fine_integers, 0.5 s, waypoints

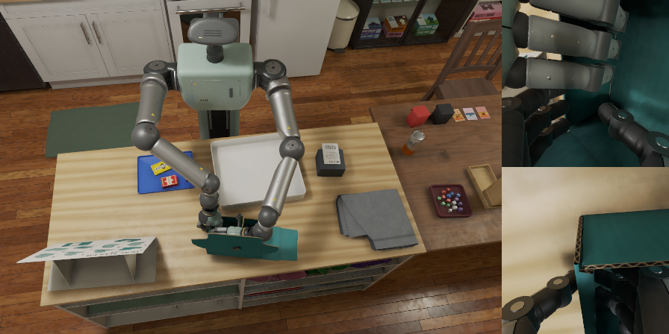R 617 -42 31, 19 -4 -98, 13 99 -1, 8, tips 0 -11 143, 23 15 147, 0 15 146, -23 15 146. L 679 -17 69, -8 -78 -62, 14 61 -78, 29, tips 0 23 145, 23 -26 148, 0 -24 148, -23 -23 147. Base. Camera 1189 33 1584, -49 6 -87, 5 100 4
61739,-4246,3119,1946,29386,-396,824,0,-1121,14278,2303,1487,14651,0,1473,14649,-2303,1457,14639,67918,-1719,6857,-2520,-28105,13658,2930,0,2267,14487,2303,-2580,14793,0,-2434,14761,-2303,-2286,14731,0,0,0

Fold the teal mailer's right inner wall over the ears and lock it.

60342,-4420,7800,2207,29513,1535,969,0,-1259,14241,2303,1400,14538,0,1387,14536,-2303,1372,14527,67903,-1181,4005,-2414,-28632,12668,1210,0,2237,14483,2303,1479,12853,0,786,13551,-2303,-592,14133,7,7,3
